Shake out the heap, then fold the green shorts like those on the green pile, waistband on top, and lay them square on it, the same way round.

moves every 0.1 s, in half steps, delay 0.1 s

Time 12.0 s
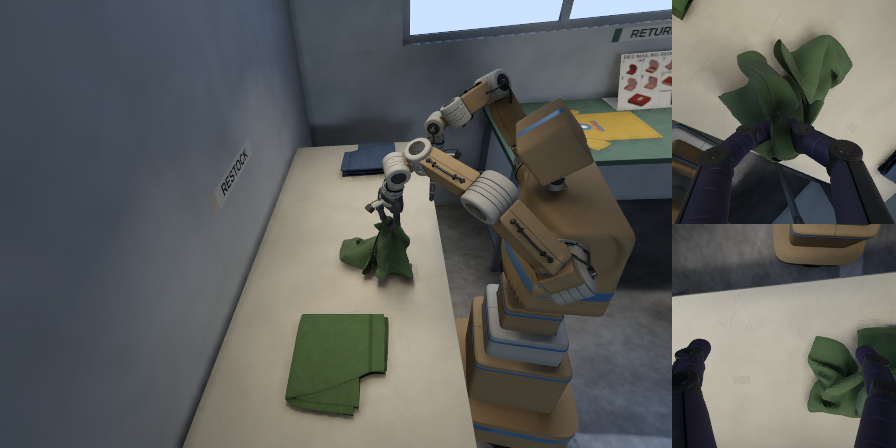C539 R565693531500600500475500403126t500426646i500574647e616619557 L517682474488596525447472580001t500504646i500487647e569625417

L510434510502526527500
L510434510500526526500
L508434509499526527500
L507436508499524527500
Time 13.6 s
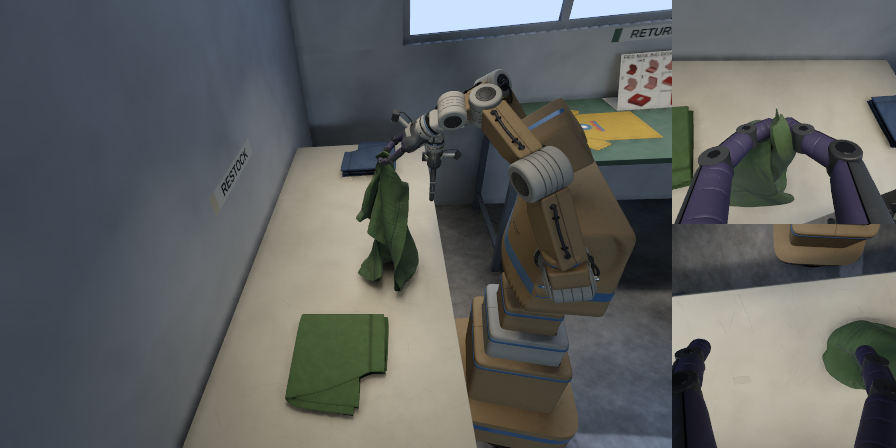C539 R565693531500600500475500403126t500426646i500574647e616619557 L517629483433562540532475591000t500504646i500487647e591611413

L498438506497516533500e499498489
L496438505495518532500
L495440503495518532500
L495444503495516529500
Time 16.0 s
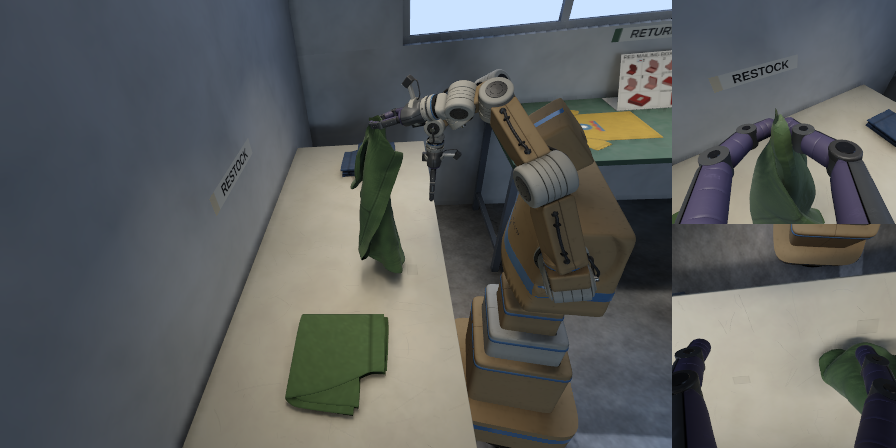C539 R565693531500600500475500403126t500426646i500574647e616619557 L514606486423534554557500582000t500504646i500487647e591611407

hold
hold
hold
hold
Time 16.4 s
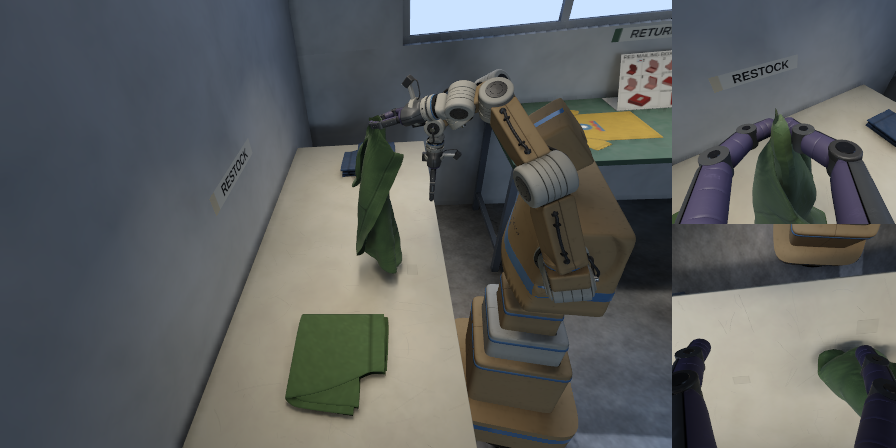C539 R565693531500600500475500403126t500426646i500574647e616619557 L514606486423534554557500582000t500504646i500487647e591611407

hold
hold
hold
hold
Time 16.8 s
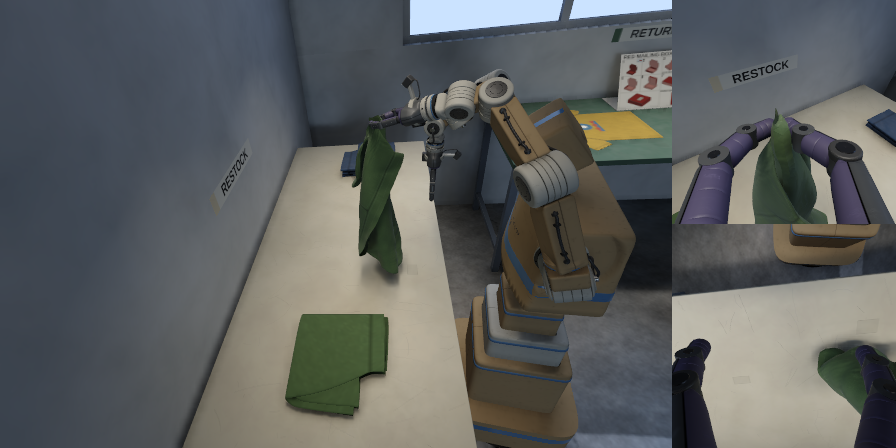C539 R565693531500600500475500403126t500426646i500574647e616619557 L514606486423534554557500582000t500504646i500487647e591611407

hold
hold
hold
hold
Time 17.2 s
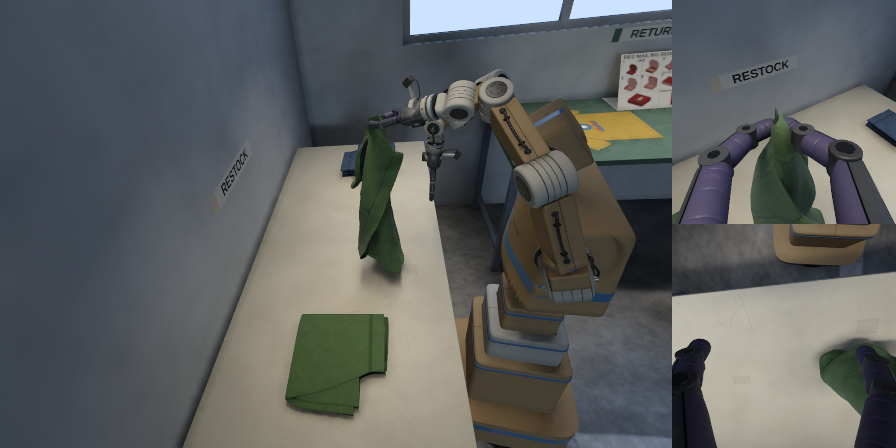C539 R565693531500600500475500403126t500426646i500574647e616619557 L514606486423534554557500582000t500504646i500487647e591611407

hold
hold
hold
hold
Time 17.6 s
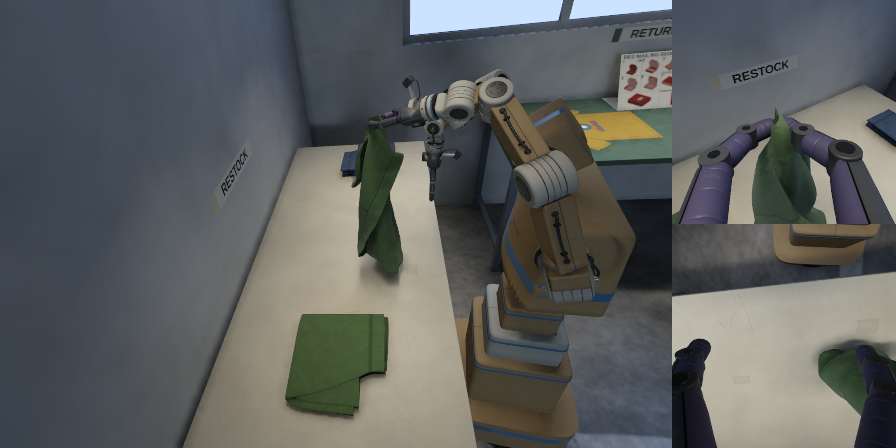C539 R565693531500600500475500403126t500426646i500574647e616619557 L514606486423534554557500582000t500504646i500487647e591611407

hold
hold
hold
hold
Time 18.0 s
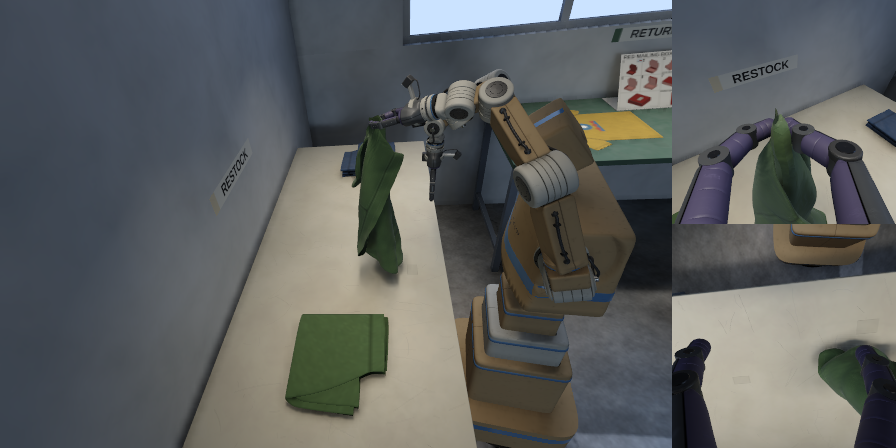C539 R565693531500600500475500403126t500426646i500574647e616619557 L514606486423534554557500582000t500504646i500487647e591611407

hold
hold
hold
hold
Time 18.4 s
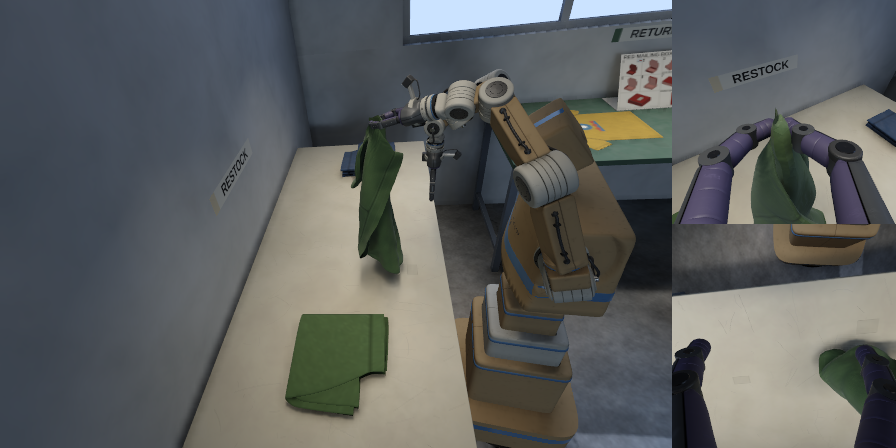C539 R565693531500600500475500403126t500426646i500574647e616619557 L514606486423534554557500582000t500504646i500487647e591611407

hold
hold
hold
hold
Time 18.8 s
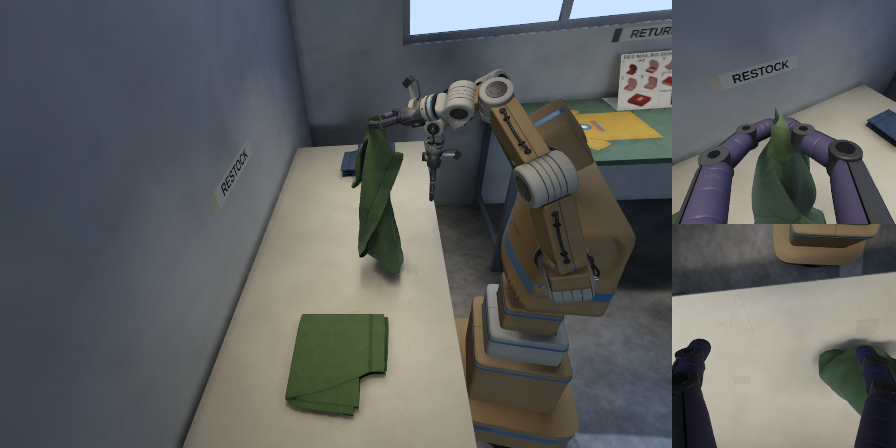C539 R565693531500600500475500403126t500426646i500574647e616619557 L514606486423534554557500582000t500504646i500487647e591611407

hold
hold
hold
hold
hold
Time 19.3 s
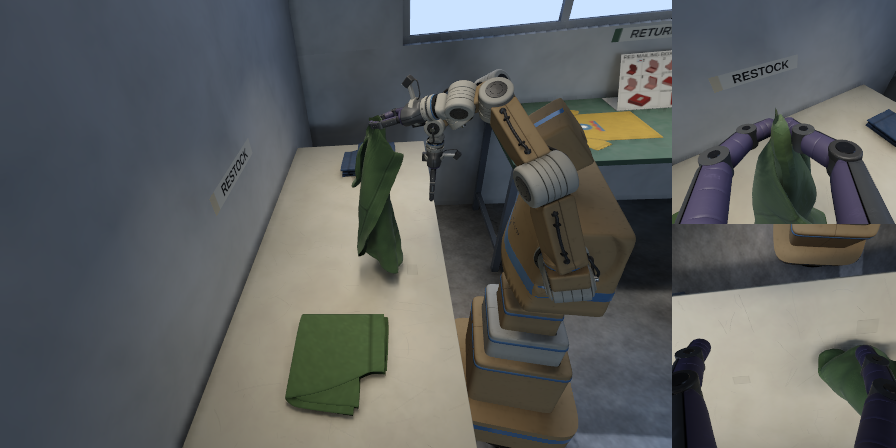C539 R565693531500600500475500403126t500426646i500574647e616619557 L514606486423534554557500582000t500504646i500487647e591611407

hold
hold
hold
hold
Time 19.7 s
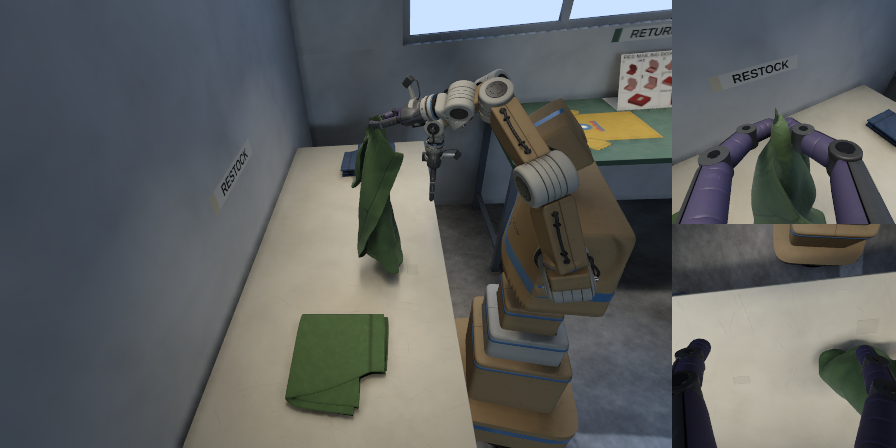C539 R565693531500600500475500403126t500426646i500574647e616619557 L514606486423534554557500582000t500504646i500487647e591611407

hold
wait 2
R502492497500498503500t500509500i500491500
R501484496501496508500t500512500i500488500
R499472492500492516500t500511500i500489500
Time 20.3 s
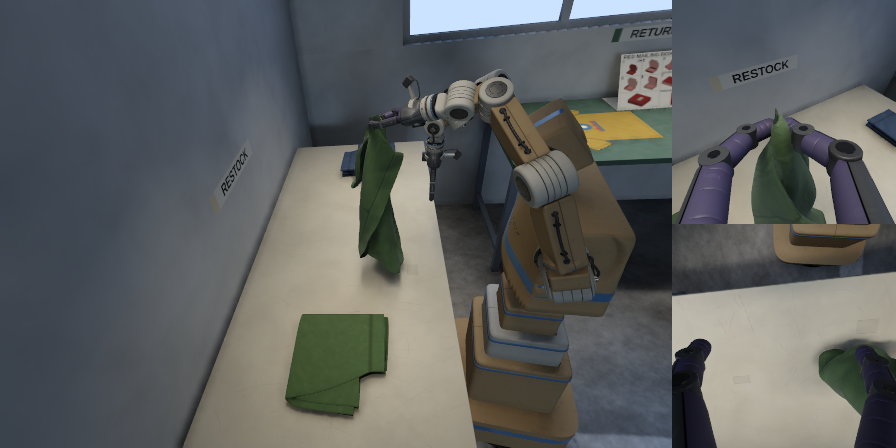C539 R565692531500600500475500403126t500428646i500571647e616618557 L514606486423534554557500582000t500504646i500487647e591611407

R498462486501488521500t500508499i500490499
R498454483502486527500t500506500i500489500
R495448481502484530500t500505500i500489500
R493448479502484530500t500506500i500488500
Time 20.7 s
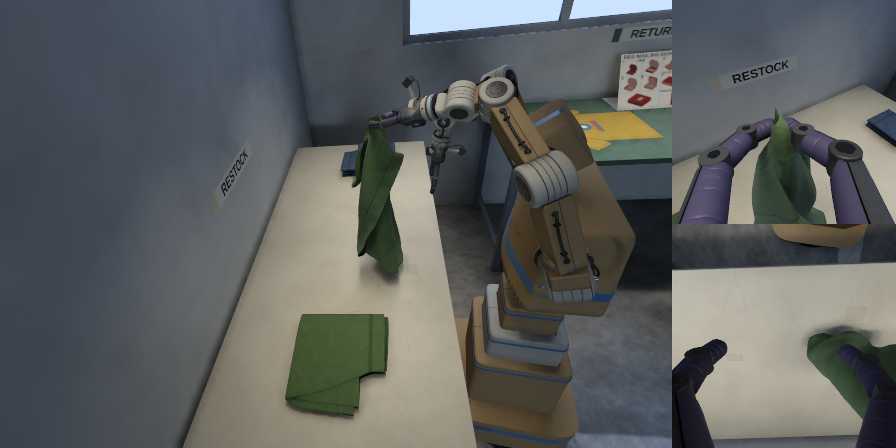C539 R564685529485599500483498401098t500442646i500556647e623616559 L514606486423534554557500582000t500504646i500487647e591610407

R493448477501482531500t500507500i500489500
R493450477501482531500t500508500i500489500e524500519
R490450477501484531500t500508500i500488500e516502518
R489450476502484532500t500508500i500488500e512504517
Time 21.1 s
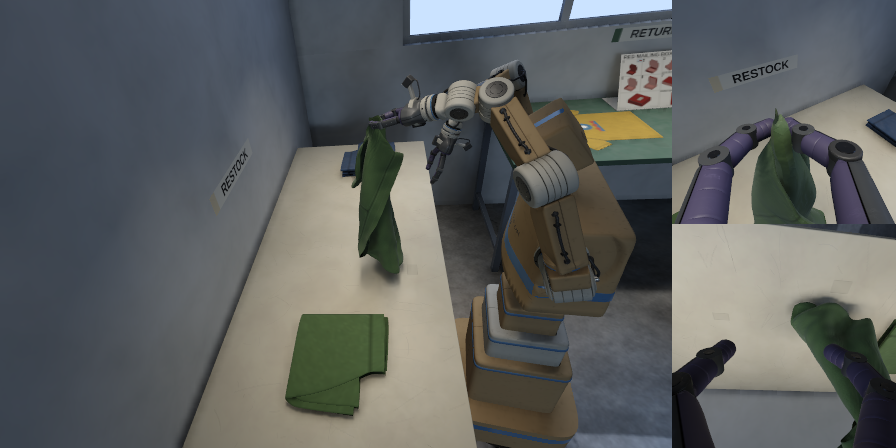C539 R561674524463593498497496400076t500450646i500542647e630614562 L514606486423534554557500582000t500504646i500487647e591611407

R490452474504482531500t500508500i500495500e509504517
R488452473501482531500t500508500i500495500e509506517
R488454473499484530500t500511500e505508517
R488456473497484530500t500503500i500494499e496514525
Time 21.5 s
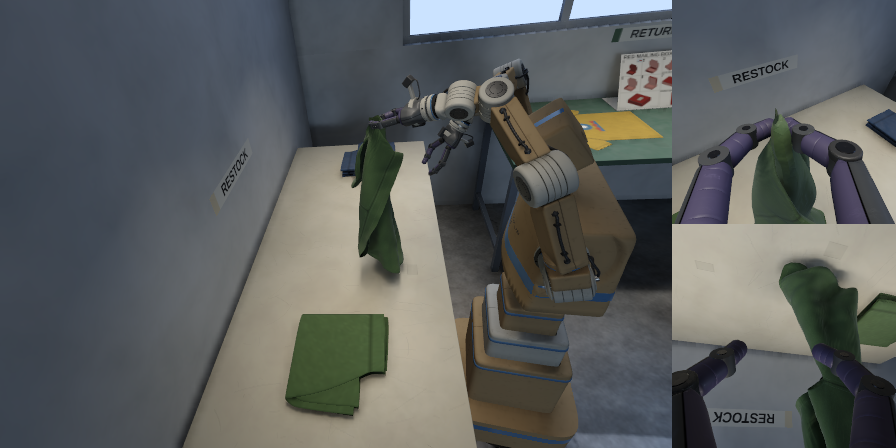C539 R558664519442581493510499401057t500460646i500533647e633615565 L514606486423534554557500582000t500504646i500487647e590610407

R487456472492482529500t500512497i500478494e488520531
R485456470489482530500t500504499i500495499e486524534
R483456469489484530500t500515497i500485496e488524529
R483456466489484530500t500499502i500511503e479526527
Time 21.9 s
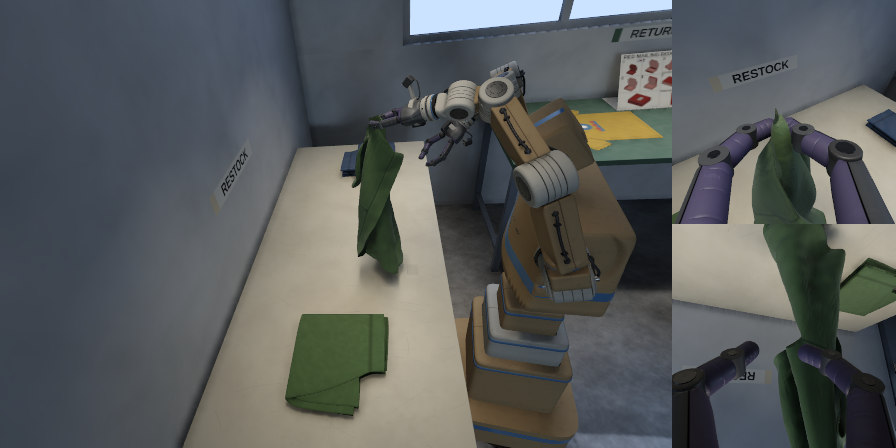C539 R554654513428566481523498403031t500471645i500519644e632619571 L514606487423534554557500582000t500504646i500487647e590610407

R482458465489482530500e476526527
R478458463488482531500t500494502
R478458463488482531500
R478458460489482530500i500502500
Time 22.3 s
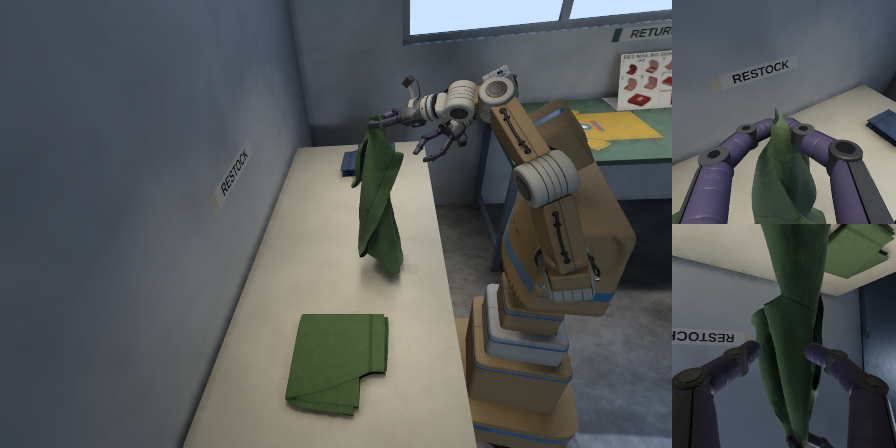C539 R549645505418547467536497407041t500471646i500528647e628623576 L514606487423534554557500582000t500504646i500487647e590610407

R478460460489484530500
R479466466489486527500
R482472468491486524500
R489478476495490516500
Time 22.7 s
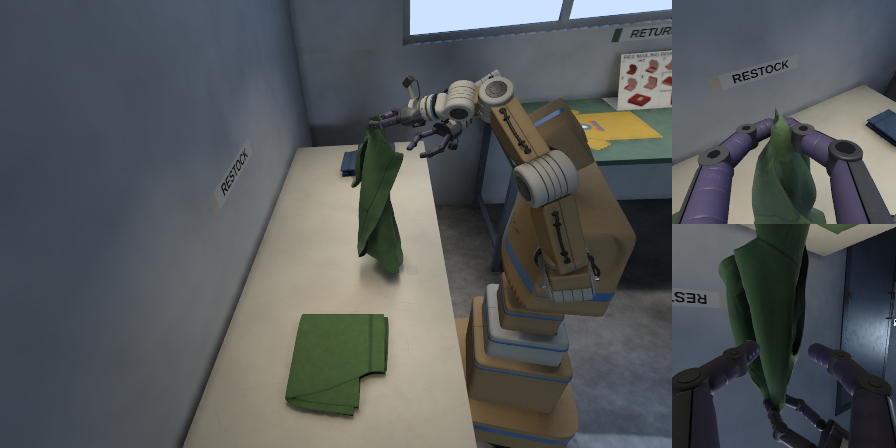C539 R543636497415526454547498412043t500470646i500530647e623628578 L514606487423534554557500582000t500504646i500487647e590610407

R494486485497494510500
R499492492498496506500
R501496496
hold
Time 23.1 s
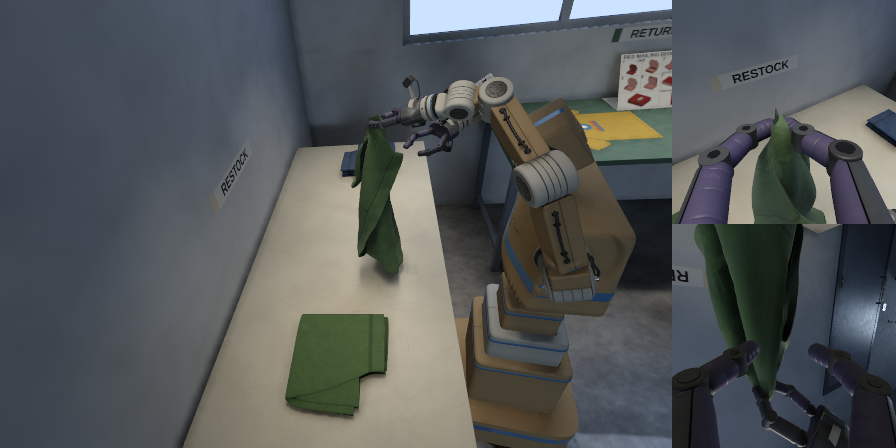C539 R541633494416517449552500415043t500470646i500530647e620630579 L514606487423534554557500582000t500504646i500487647e590610407

hold
hold
hold
R504496495
hold
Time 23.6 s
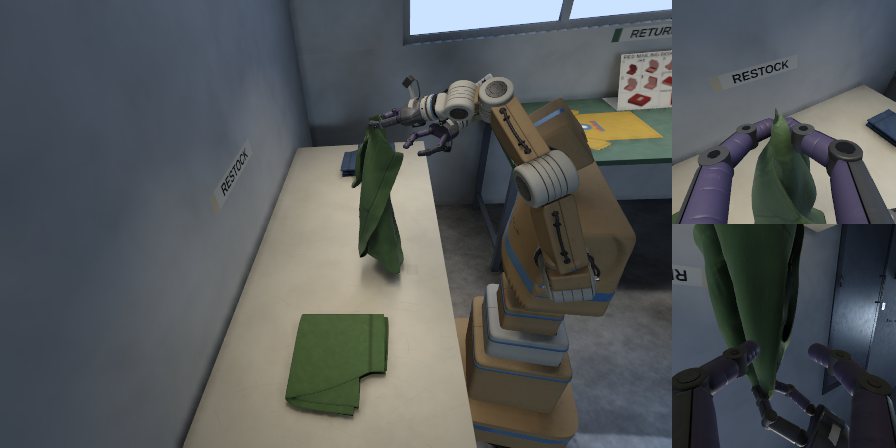C539 R541633494416517449552500415043t500470646i500530647e620630579 L514606487423534554557500582000t500504646i500487647e590610407

R505496497
hold
hold
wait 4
R492498491t500503499i500496499
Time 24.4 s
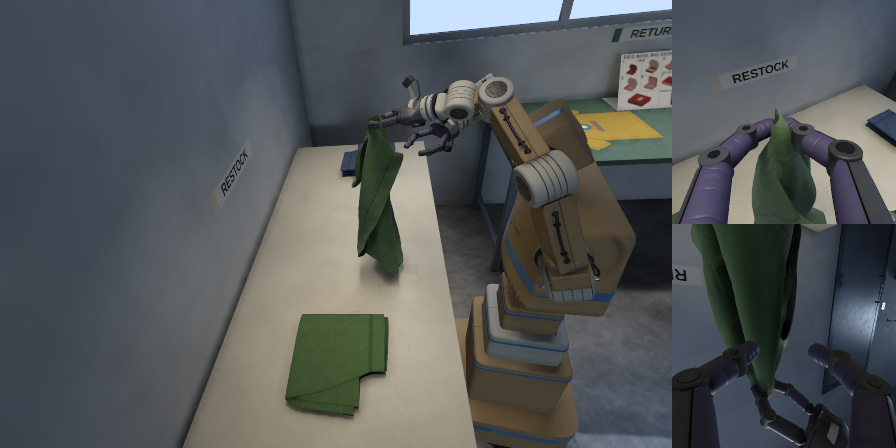C539 R541633493416517449552500415043t500470646i500530647e620630579 L514606487423534554557500582000t500504646i500487647e590610407

R482502484t500507498i500491498
R470504477t500503499i500497499
R464506472t500499501i500502501
R461508469t500497501i500504501
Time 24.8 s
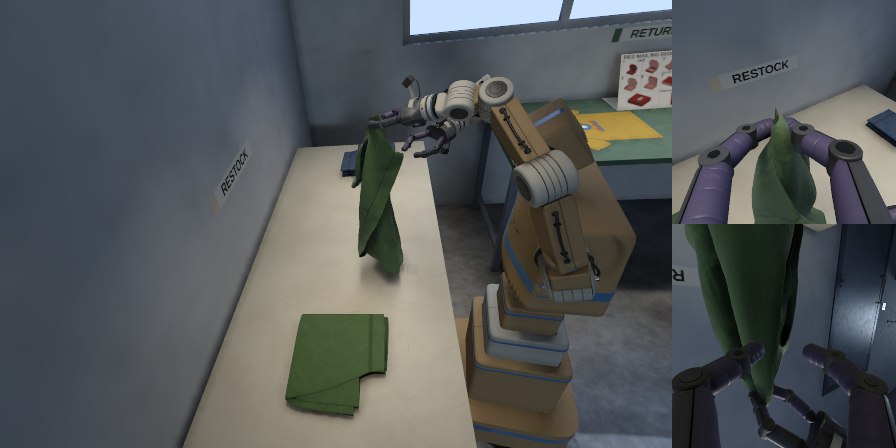C539 R537634491416517449552500415032t500475645i500524645e617630576 L514606487423534554557500582000t500504646i500487647e590610407

R461506472e469502471
R470504477
R478502483
R490500490
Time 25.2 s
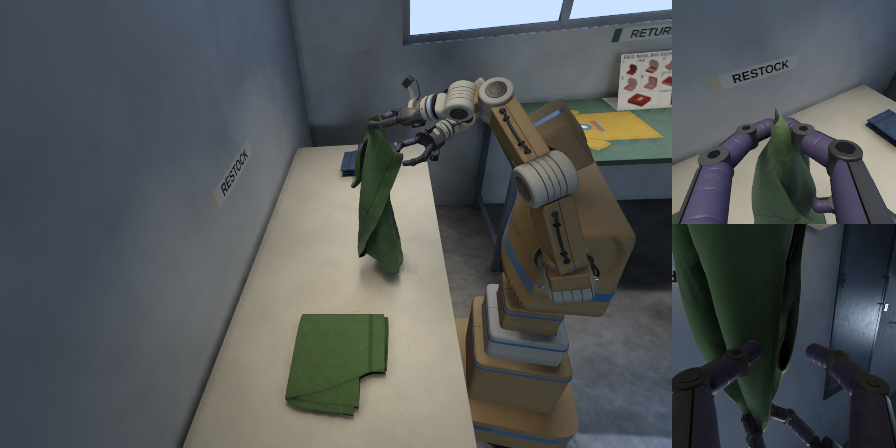C539 R529636485416518449552500415039t500472646i500528646e611630571 L514606486423534554557500582000t500504646i500487647e591610407

hold
hold
hold
hold
hold
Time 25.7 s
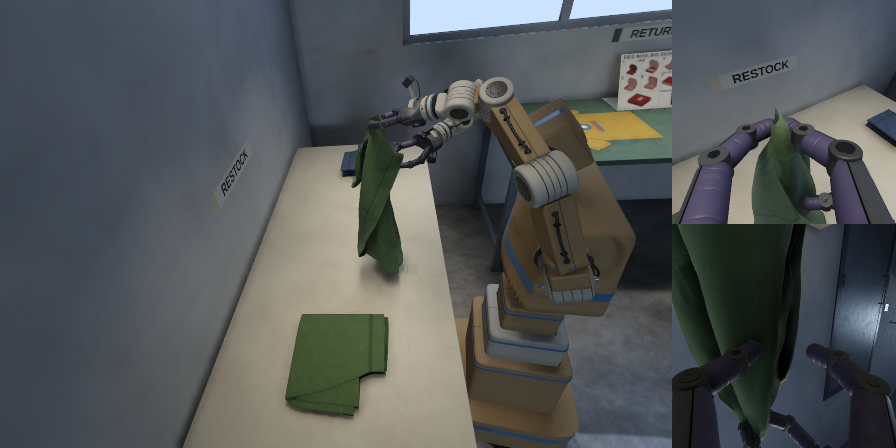C539 R527636484416517448552500415039t500472646i500528646e609630569 L514606486423534554557500582000t500504646i500487647e591610407

R503496500
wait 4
Rt500505500i500495500
hold
Rt500505500
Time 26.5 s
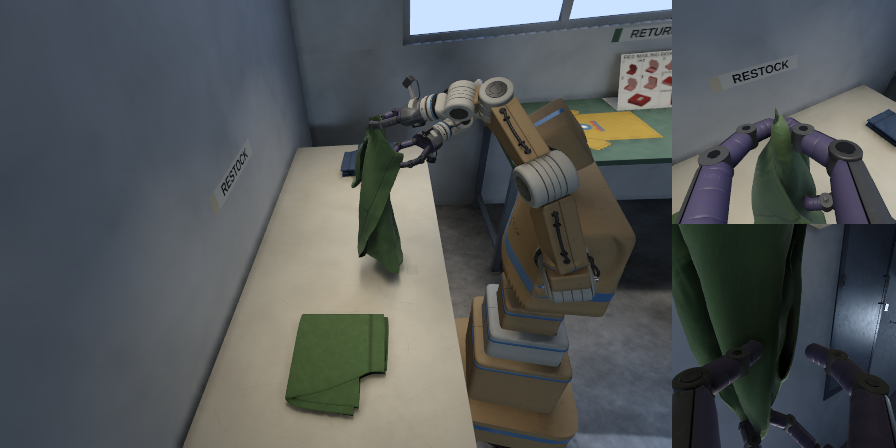C539 R527636484416517449552500415035t500475646i500526646e609630570 L514606486423534554557500582000t500504646i500487647e591610407

Rt500505500i500495500
Rt500505500i500495500
Rt500505500i500495500
Rt500505500i500495500
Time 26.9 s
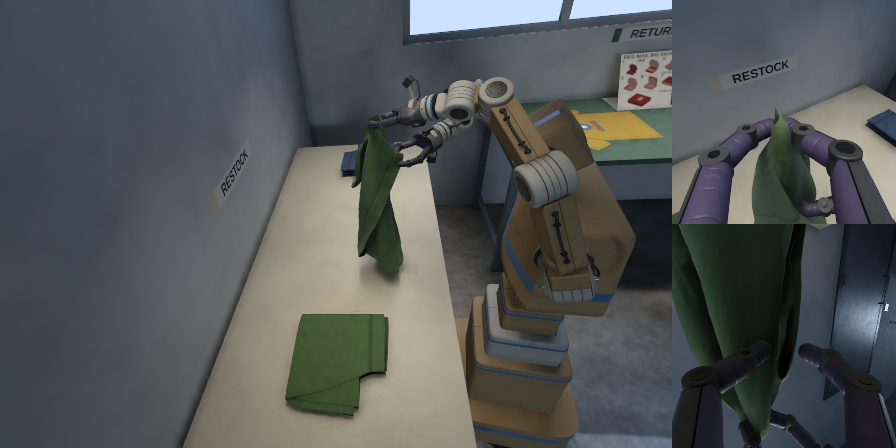C539 R527636484416517449552500415022t500481646i500520646e609630570 L514606486423534554557500582000t500504646i500487647e591610407

Rt500505500i500495500
Rt500505500i500495500
Rt500505500i500495500
Rt500505500i500495500
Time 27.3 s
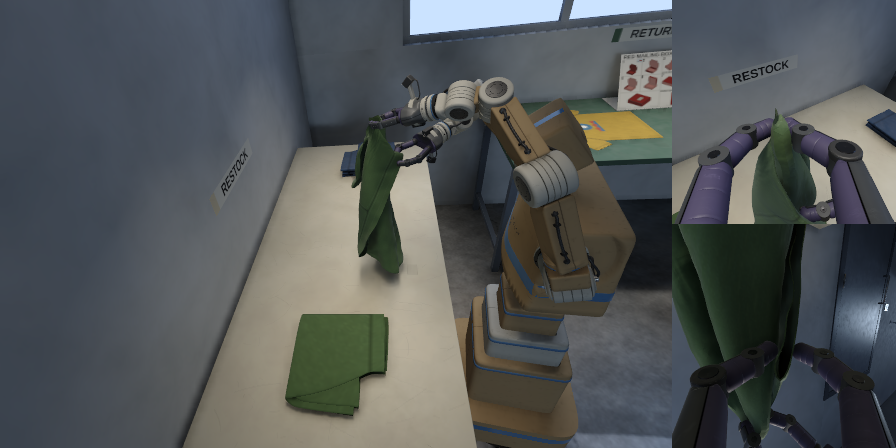C539 R527636484416517449552500415011t500487646i500514647e609630570 L514606486423534554557500582000t500504646i500487647e591610407

Rt500505500i500495500
Rt500505500i500495500
Rt500505500i500495500
Rt500506500i500494500
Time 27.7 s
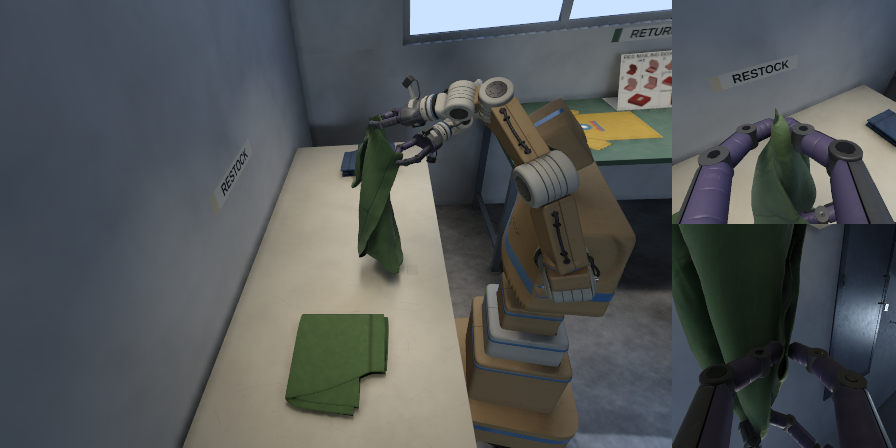C539 R527636484416517449552500415002t500492647i500510647e609630570 L514606486423534554557500582000t500504646i500487647e591610407

Rt500507499i500493499
Rt500508496i500489495
Rt500521489i500471484
Rt500531480i500457470
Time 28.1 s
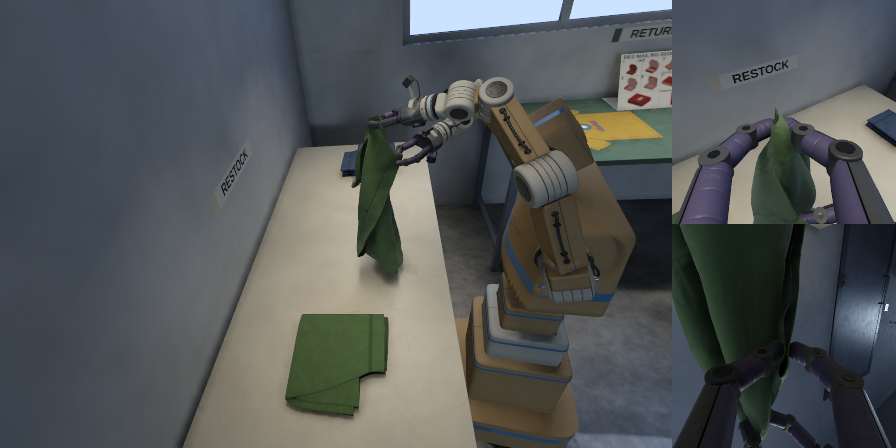C539 R527636484416517449552500415000t500493648i500510648e609630570 L514606486423534554557500582000t500504646i500487647e591610407

Rt500534477i500453465
hold
Ri500454465
hold
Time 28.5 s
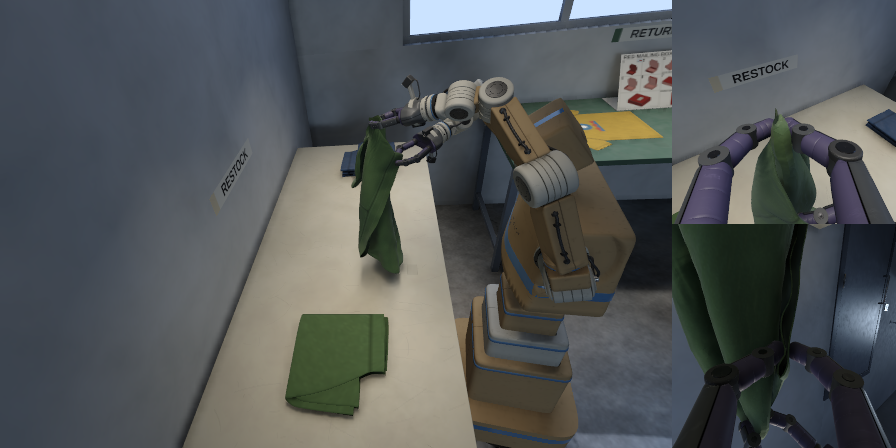C539 R527636484416517449552500415000t500494647i500510648e609630570 L514606486423534554557500582000t500504646i500487647e591610407

hold
hold
hold
hold
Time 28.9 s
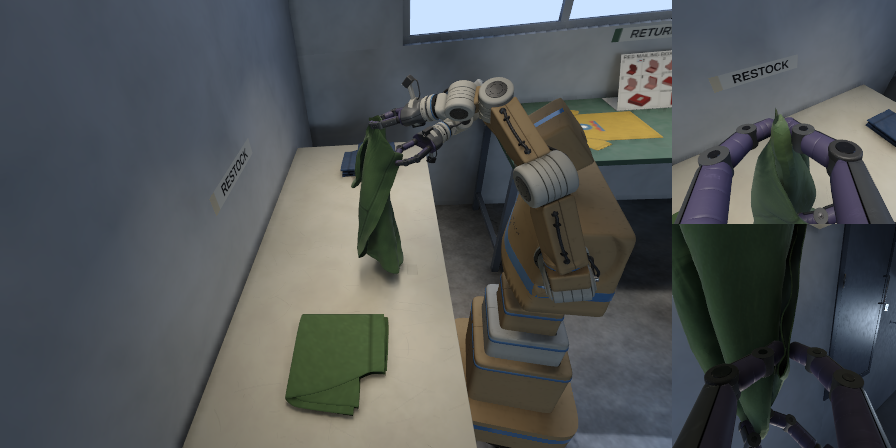C539 R527636484416517449552500415000t500494647i500510648e609630570 L514606486423534554557500582000t500504646i500487647e591610407

hold
hold
hold
hold
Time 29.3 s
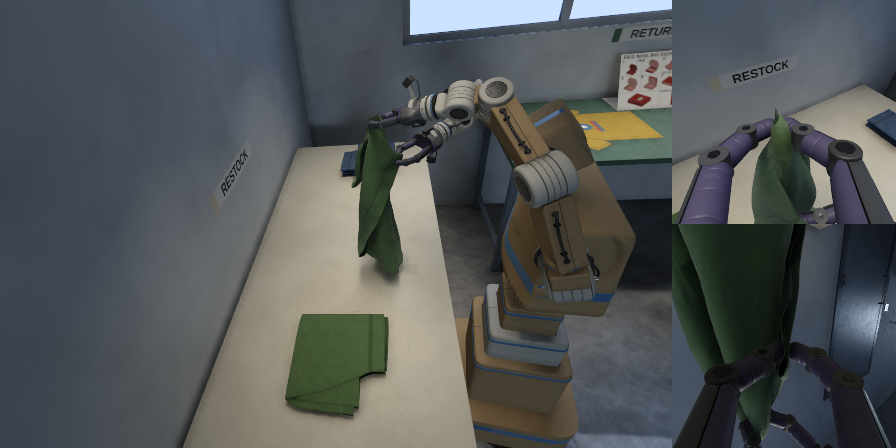C539 R527636484416517449552500415000t500494647i500510648e609630570 L514606486423534554557500582000t500504646i500487647e591610407

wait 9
L504498498t500470479i500544469
Lt500481487i500533480
Lt500505497i500507494
Lt500522500i500488500
Lt500523500i500483500
Lt500521501i500480502
Lt500508500i500491501
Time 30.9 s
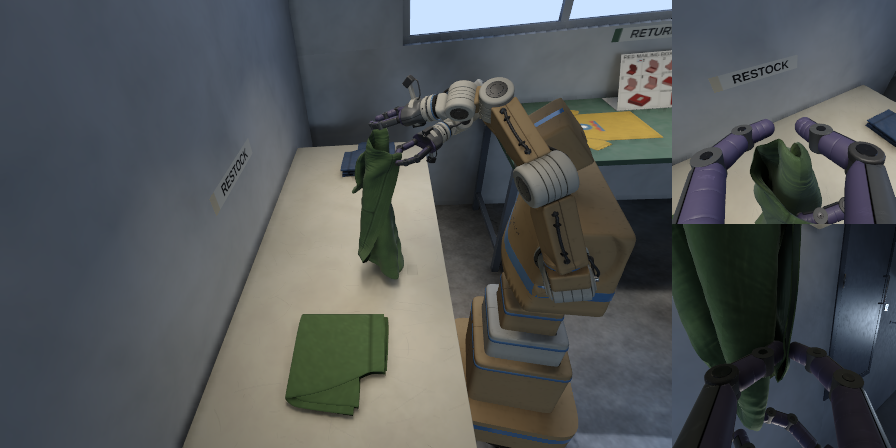C539 R527636484416517449552500415000t500494647i500510648e609630570 L514606486423534554557500582026t500522646i500480646e591610407

Lt500501500i500498500
Lt500497500
hold
Li500501500
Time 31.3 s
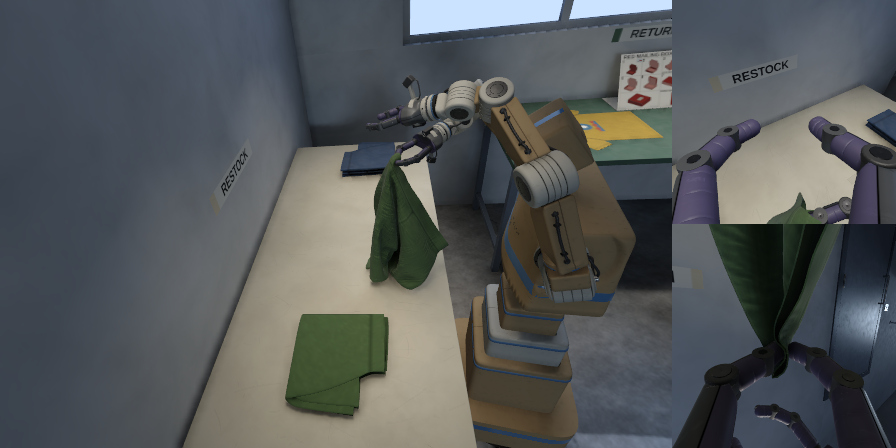C539 R527636484416517448552500415000t500494647i500509648e609630569 L514606486423534554557500582042t500530646i500471646e591610407

hold
hold
hold
hold
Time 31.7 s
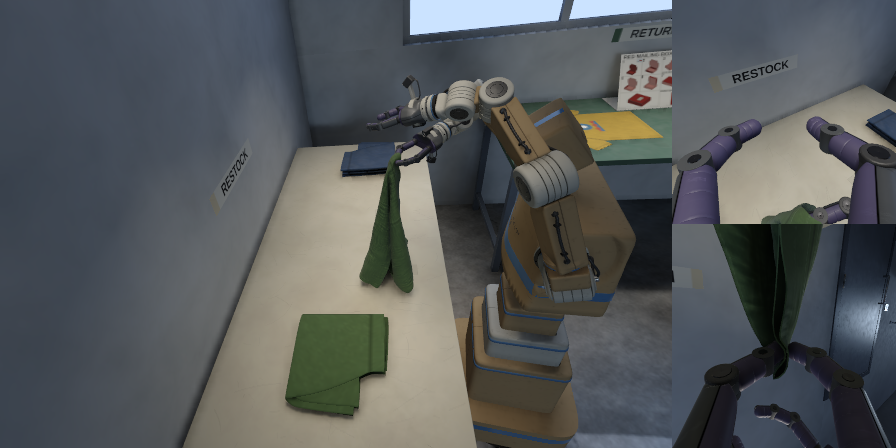C539 R527636484416517449552500415000t500494647i500509648e609630569 L514606486423534554557500582040t500528646i500472646e591610407

R502496501500502497500 L503498490t500510500i500490500
R502496504501502496500 L503498477499502502500
R501494506503504492500 L505500455500504503500e477506451
R500492510507506488500 L505502438502506501500e465512432
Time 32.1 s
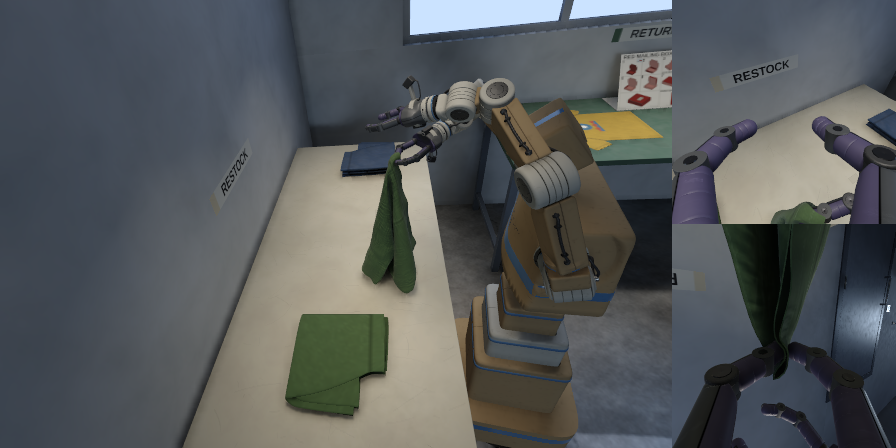C539 R527636485416519449552499414000t500494647i500509648e610630569 L514606485423534554557500582053t500536646i500466647e590610404

R497492513510508485500 L504504427502506501500e462518422
R498492516511510483500 L505504422500508503500e469522417
R500492520509510482500 L508508425500508503500
R500490523509510482500 L507512432500506500500e482526432
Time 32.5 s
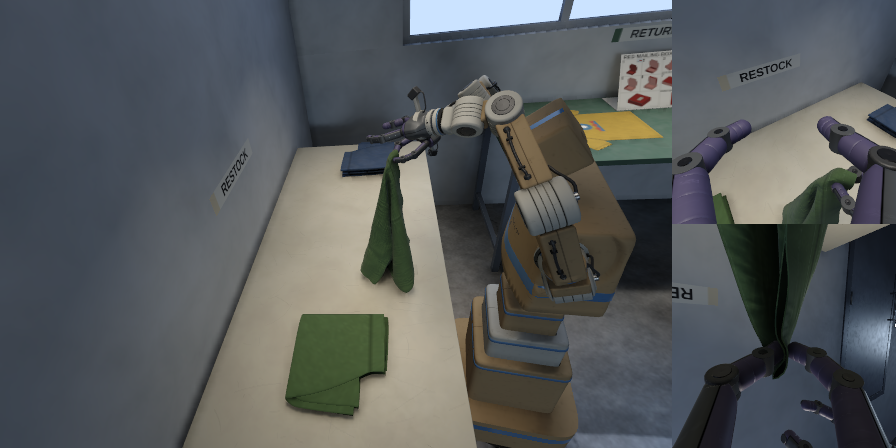C539 R526635488416531456547500412000t500494647i500509648e612625565 L515607470425532558561501579059t500538646i500463646e584614387

R500490523509510482500 L508516438497506495500e481526447
R500492526509510482500 L507522442493506492500
R502492527509510482500 L508534445492506491500
R503492525508512481500 L510544449492504491500
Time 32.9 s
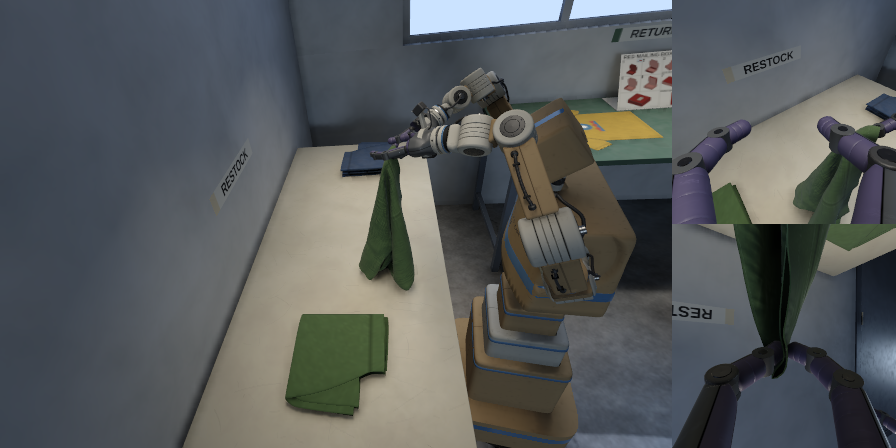C539 R526634493419545464540499408000t500494647i500509648e614621559 L516611456428534561565501576059t500538646i500462646e581619373

R503492525508512481500 L510552449492504491500
R503492525506512482500 L507560452492504491500
R502492530506512482500 L507568455492504491500
R504494531506512482500 L508574461493504492500
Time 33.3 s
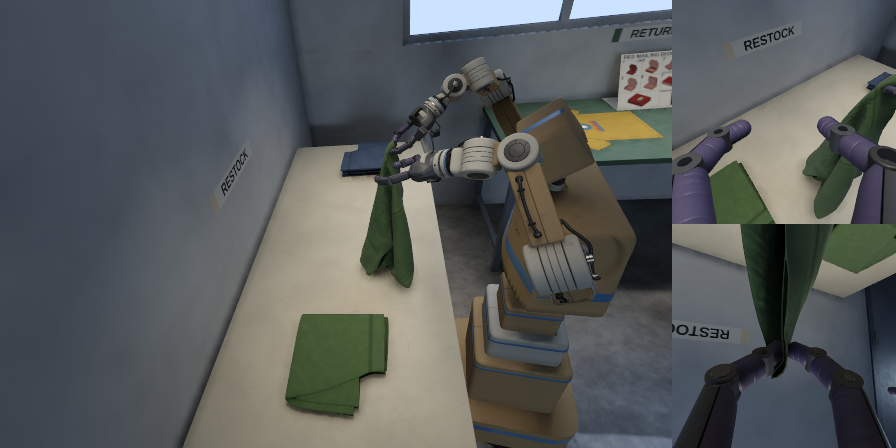C539 R526634499424559473533499405000t500494647i500509648e615617551 L517623445433542561567501574059t500538646i500462646e580626362

R506494528505512484500 L509572469493504492500
R506494525505510487500 L509564476493504492500
R505492519505508491500e506496457 L507544485
R505494514e505494474 L506528492497502498500
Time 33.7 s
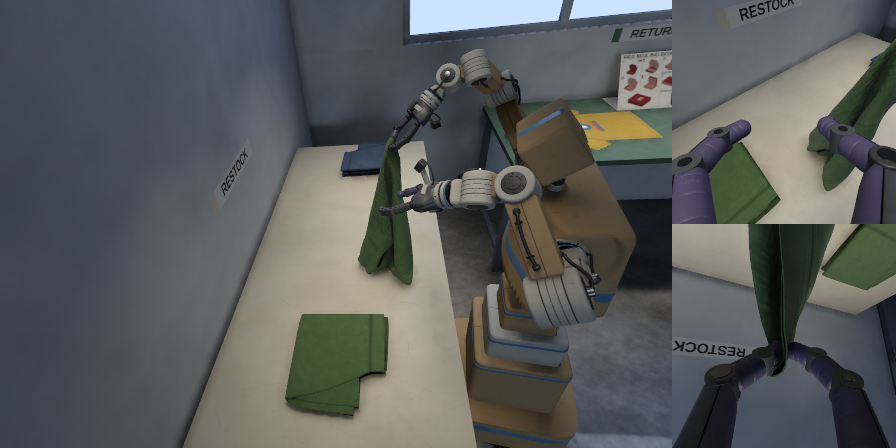C539 R526633505430569482525499403000t500494647i500509648e616615540 L518639437437548561569500572059t500538646i500462646e578635353

R505496507501502498500e501498486
L503500502
hold
hold
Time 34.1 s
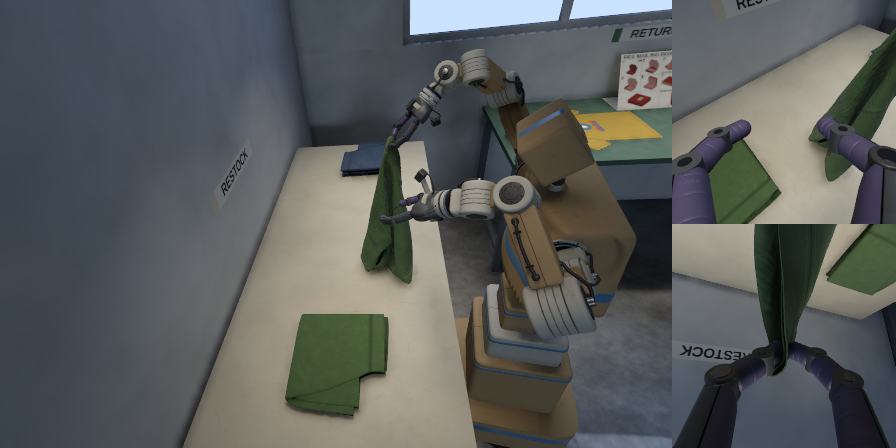C539 R526633506431571484523500403000t500494647i500509648e617614537 L519643436438550561570501571059t500538646i500462646e578637351

hold
hold
R505498504 L505496504
R506498505 L503494505
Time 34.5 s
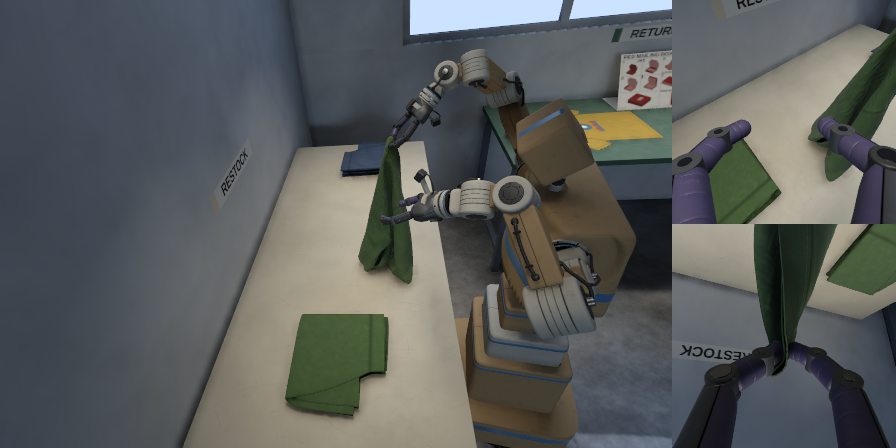C539 R526633506431571484523500403000t500494647i500509648e617614536 L519643436438550561570501571059t500538646i500462646e578637351

hold
hold
hold
hold
L503498502
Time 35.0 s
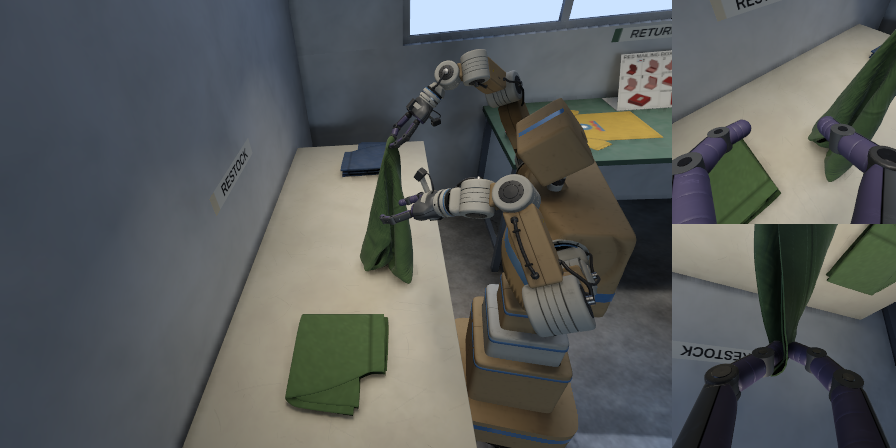C539 R527633506431571484523500403000t500494647i500509648e617614537 L519643436438550561570501571059t500538646i500462646e578637352

hold
hold
hold
R503492502 L504492501
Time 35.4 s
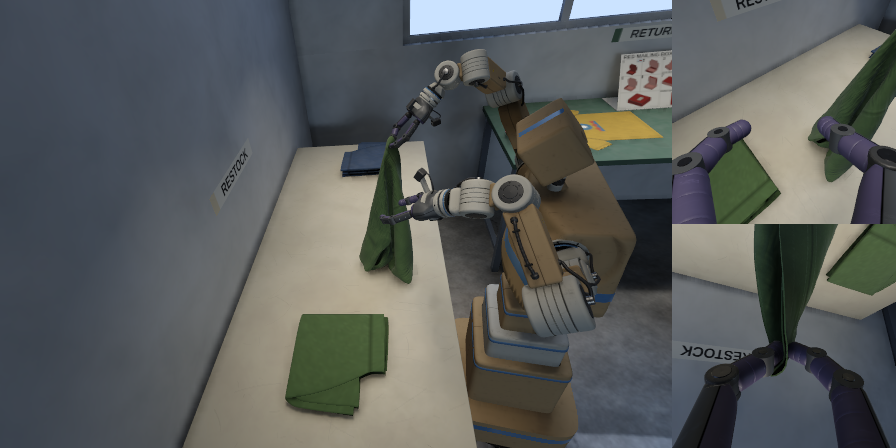C539 R527633507431571484523500403000t500494647i500509648e617614537 L519643436438550561570501571059t500538646i500462646e578637352

R503482502e495490493 L504482501e492490504
R506470502e494478495 L504470501e488480506
R506460502e492468494 L503462502e485472506
R506454502e493464487 L503454502e485464509
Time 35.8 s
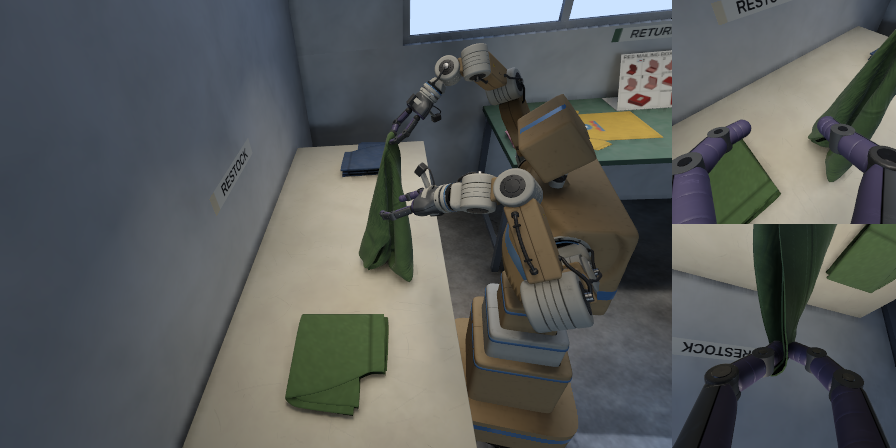C539 R527629507431571484523500403000t500494647i500509648e617611536 L519639436438550561570501571059t500538646i500462646e577634352

R504446501e493462477 L503446502e489460511
R504446501e494462478 L504446501e490458510
R503450502e495462483 L504450501e491460508
R503456502e496464489 L503456502e493462505
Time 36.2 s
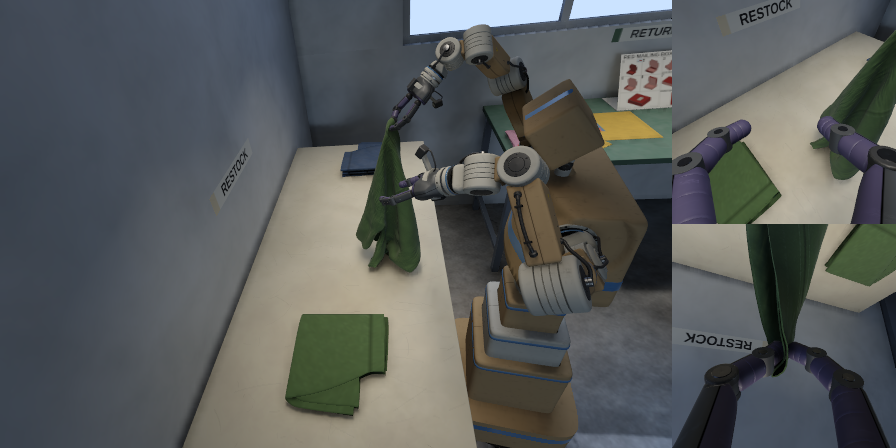C539 R527618506431571484523500403000t500494647i500509648e616603533 L519628436438550561570501571059t500538646i500462646e575626354

R503460502e495462496 L503458502e495464503
R503460502e495462496 L503458502e495464503
R503454502e496462492 L503454502e493462505
R506454502e496462489 L503456502e493462505
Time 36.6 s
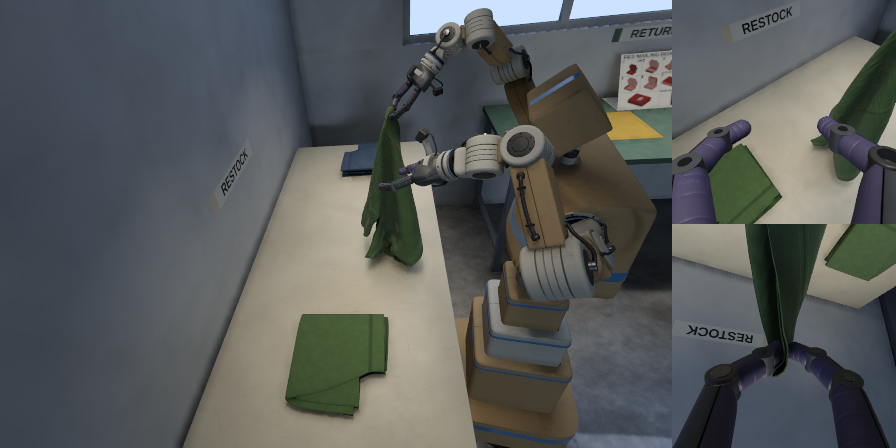C539 R527609507431571484523500403000t500494647i500509648e616594532 L519619436438550561570501571059t500538646i500462646e574617355

R506458502e495462496 L503458502e495464503
R504458501e495462496 L503456500e493464505
R503456502e496462492 L503456502e493464505
R503456502e496464492 L503456502e493462505
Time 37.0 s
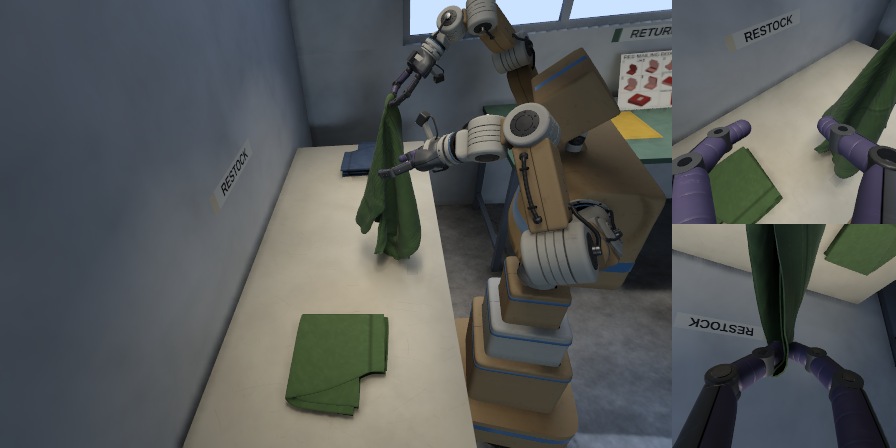C539 R527600506431571484523500403000t500494647i500509648e616585531 L519610436438550561570501571059t500538646i500462646e573609355

R506458502e495464496 L503458502e495464503
R506458502e495462493 L503456502e493462505
R505456504e495462493 L503456502e493462505
R505456504e495462493 L504456501e493464505
